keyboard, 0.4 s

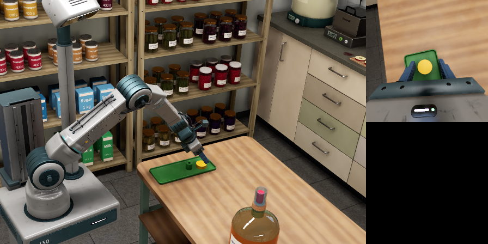R 155 1195 1793, 52 83 21, 35 1 -94, 58. Base. Camera 2107, 3 50 87, 100 -6 0

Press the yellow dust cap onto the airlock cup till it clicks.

> a3 f6 w6
